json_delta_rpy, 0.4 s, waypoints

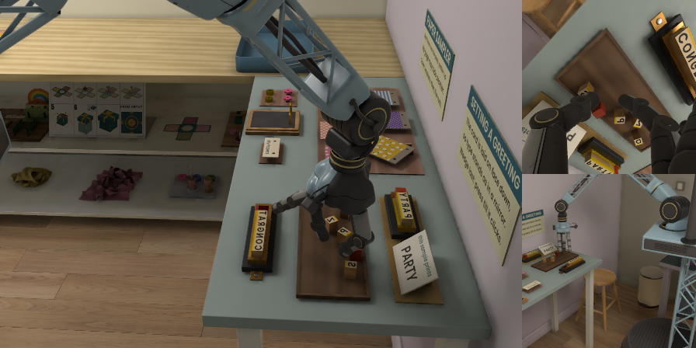R 767 55 71, -5 7 -100, -59 80 8, 28, tips 0 -27 176, 30 124 157, 0 24 178, -30 122 159. Base. Camera 570 -680 731, 7 82 -56, 99 -10 -3

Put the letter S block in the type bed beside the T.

{"arm": {"position": {"x": 25.0, "y": -28.4, "z": -4.3}, "rotation": {"roll": -0.1, "pitch": -0.3, "yaw": 33.7}, "grip": 0.19, "thumb": {"thumb_x": 0.0, "thumb_y": -0.7, "thumb_z": -0.1}, "index": {"index_x": 0.0, "index_y": 0.2, "index_z": 0.4}, "middle": {"middle_x": 0.0, "middle_y": 0.3, "middle_z": 0.0}, "ring": {"ring_x": 0.0, "ring_y": 3.4, "ring_z": -3.4}}, "base": {"forward": 0.2, "left": 0.0, "turn_left": 0.0}}
